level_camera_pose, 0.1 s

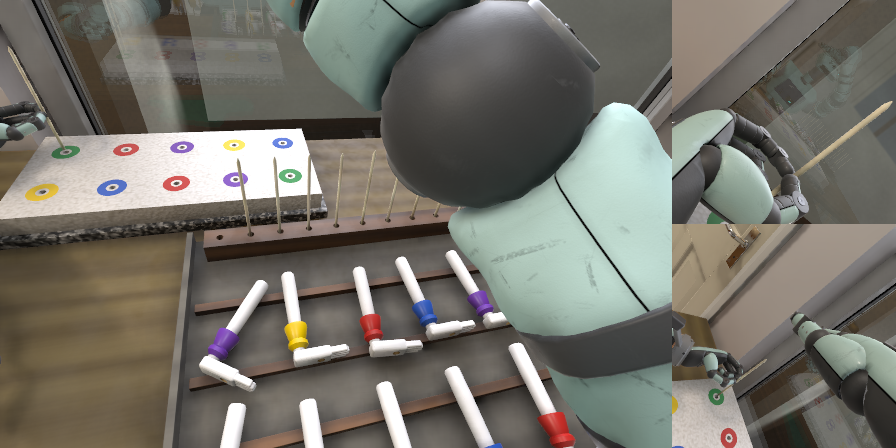R -271 81 328, -18 97 15, -74 -24 62, 25, tips 46 87 63, 22 121 81, 3 129 86. L -407 265 457, 85 -13 51, 51 -3 -86, 0, tips 16 -32 90, 17 -44 92, 6 -37 54. Base. Head -14 23. Camera 376, 7 71 71, 100 -10 0
R432520332482597515426476562025t500500500i500500500m500500500 L398566364585487551551497414000t500500500i500500500m500500500 B500500500 E500500

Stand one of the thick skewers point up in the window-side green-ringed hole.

Rt501500500i500500501m500500501 L398568364585487551551497414000t501497499i500503498 E501500
